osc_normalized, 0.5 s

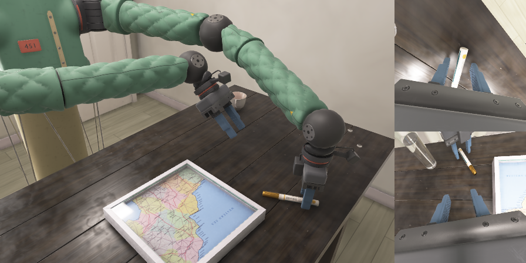R 854 289 1041, 65 24 -72, 34 -94 0, 42. L 1072 338 921, 0 0 -100, 60 -80 0, 42. Camera 1365 -247 1494, -67 52 -53, 62 79 0

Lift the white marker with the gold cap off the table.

[-0.003, -0.002, 0.006, 0.000, 0.000, -0.001, 0.22, -0.002, -0.007, -0.052, 0.000, 0.000, -0.001, 0.23]
